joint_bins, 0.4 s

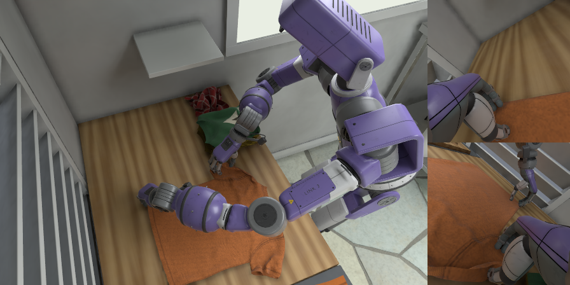R joints 54 34 -57 125 21 -76 38, 412 -28 816, 0 0 -100, 87 50 0, 38, tips 15 21 124, 21 73 126, 4 73 125, -13 73 122. L joints 90 25 -71 53 83 -47 -28, 662 109 816, 1 0 -100, -68 73 0, 35, tips 15 -22 124, 21 -72 125, 4 -72 125, -13 -73 122. Torso joints 424. Base. Camera 490 650 1823, -3 -62 -78, -100 6 0

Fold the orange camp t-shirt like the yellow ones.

128 128 128 128 128 128 128 75 128 131 128 128 123 127 128 124 128 128 123 128 127 129 128 129 128 128 128 66 128 124 128 128 133 128 128 133 128 128 133 128 128 128 128 128
